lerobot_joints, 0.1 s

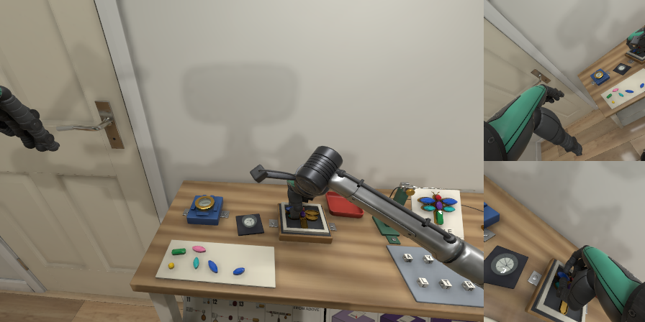R joints 69 30 -58 98 32 -85 55, 603 -87 30, 0 -1 -100, 100 -3 0, 2, tips 18 34 107, 18 57 108, 7 44 68, -10 42 60, -22 40 55. L joints 107 89 -49 131 95 -97 42, 380 300 297, 0 0 -100, -100 0 0, 96, tips 15 12 123, 21 -106 124, 4 -106 125, -13 -107 122, -28 -104 102. Torso joints 186. Base. Camera 182 7 434, 85 7 -52, 7 -100 -1
{"right_j1.pos": 68.7, "right_j2.pos": 30.4, "right_j3.pos": -58.4, "right_j4.pos": 97.9, "right_j5.pos": 32.4, "right_j6.pos": -84.9, "right_j7.pos": 54.5, "right_grip.pos": 2, "right_thumb_x.pos": 17.7, "right_thumb_y.pos": 33.5, "right_thumb_z.pos": 106.6, "right_index_x.pos": 18.3, "right_index_y.pos": 57.4, "right_index_z.pos": 108.2, "right_middle_x.pos": 6.5, "right_middle_y.pos": 43.6, "right_middle_z.pos": 67.5, "right_ring_x.pos": -9.9, "right_ring_y.pos": 41.5, "right_ring_z.pos": 60.1, "right_little_x.pos": -21.7, "right_little_y.pos": 39.9, "right_little_z.pos": 54.7, "left_j1.pos": 106.5, "left_j2.pos": 88.6, "left_j3.pos": -49.4, "left_j4.pos": 130.9, "left_j5.pos": 95.2, "left_j6.pos": -97.2, "left_j7.pos": 42.4, "left_grip.pos": 100, "left_thumb_x.pos": 15.1, "left_thumb_y.pos": 12.0, "left_thumb_z.pos": 123.1, "left_index_x.pos": 21.1, "left_index_y.pos": -105.7, "left_index_z.pos": 124.2, "left_middle_x.pos": 4.0, "left_middle_y.pos": -106.2, "left_middle_z.pos": 125.3, "left_ring_x.pos": -12.5, "left_ring_y.pos": -106.9, "left_ring_z.pos": 121.5, "left_little_x.pos": -28.1, "left_little_y.pos": -104.4, "left_little_z.pos": 102.2, "t1.pos": 186.5, "forward.pos": 0.0, "left.pos": 0.0, "turn_left.pos": 0.0}

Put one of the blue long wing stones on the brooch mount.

{"right_j1.pos": 68.7, "right_j2.pos": 30.4, "right_j3.pos": -58.4, "right_j4.pos": 97.9, "right_j5.pos": 32.3, "right_j6.pos": -84.8, "right_j7.pos": 54.5, "right_grip.pos": 3, "right_thumb_x.pos": 17.7, "right_thumb_y.pos": 32.0, "right_thumb_z.pos": 106.6, "right_index_x.pos": 18.3, "right_index_y.pos": 58.4, "right_index_z.pos": 108.2, "right_middle_x.pos": 6.5, "right_middle_y.pos": 43.7, "right_middle_z.pos": 67.7, "right_ring_x.pos": -10.1, "right_ring_y.pos": 41.6, "right_ring_z.pos": 59.6, "right_little_x.pos": -21.3, "right_little_y.pos": 39.9, "right_little_z.pos": 54.8, "left_j1.pos": 106.5, "left_j2.pos": 88.5, "left_j3.pos": -49.4, "left_j4.pos": 130.9, "left_j5.pos": 95.2, "left_j6.pos": -97.2, "left_j7.pos": 42.4, "left_grip.pos": 100, "left_thumb_x.pos": 15.1, "left_thumb_y.pos": 12.0, "left_thumb_z.pos": 123.1, "left_index_x.pos": 21.1, "left_index_y.pos": -105.7, "left_index_z.pos": 124.2, "left_middle_x.pos": 4.0, "left_middle_y.pos": -106.2, "left_middle_z.pos": 125.3, "left_ring_x.pos": -12.5, "left_ring_y.pos": -106.9, "left_ring_z.pos": 121.5, "left_little_x.pos": -28.1, "left_little_y.pos": -104.4, "left_little_z.pos": 102.2, "t1.pos": 186.4, "forward.pos": 0.0, "left.pos": 0.0, "turn_left.pos": 0.0}
